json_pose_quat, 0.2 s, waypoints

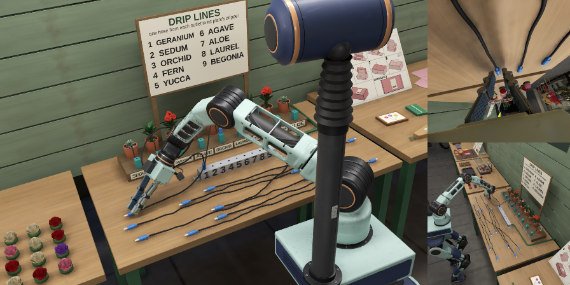R 541 463 32, -12 70 -71, -99 -16 0, 22. Base. Camera -688 583 984, 81 -28 -52, -37 -93 -8
{"arm": {"position": [0.541, 0.463, 0.032], "rotation": [0.246, -0.704, 0.599, 0.292], "gripper": 0.022}, "base": [0.000, 0.000, 0.000]}

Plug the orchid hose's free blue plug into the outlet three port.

{"arm": {"position": [0.540, 0.466, 0.022], "rotation": [0.247, -0.704, 0.599, 0.292]}}
